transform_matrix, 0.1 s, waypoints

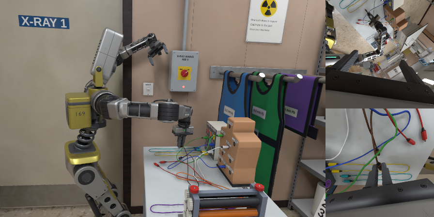R 440 -252 911, 0 15 -99, -99 10 2, 11. L 438 46 1391, -10 -78 -62, 51 -58 64, 110. Base. Camera -197 -1172 1385, 47 85 -23, 88 -48 4
right matrix: -0.106 -0.994 -0.004 0.440 -0.983 0.104 0.151 -0.252 -0.150 0.020 -0.989 0.911; gripper: 0.011
left matrix: 0.852 0.513 -0.103 0.438 0.253 -0.575 -0.778 0.046 -0.458 0.637 -0.620 1.391; gripper: 0.110
base: 0.000 0.000 0.000

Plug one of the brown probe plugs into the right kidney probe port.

right matrix: -0.525 -0.843 0.121 0.482 -0.851 0.516 -0.097 -0.279 0.019 -0.154 -0.988 0.932; gripper: 0.000
left matrix: 0.853 0.511 -0.103 0.438 0.252 -0.578 -0.776 0.046 -0.456 0.636 -0.622 1.392
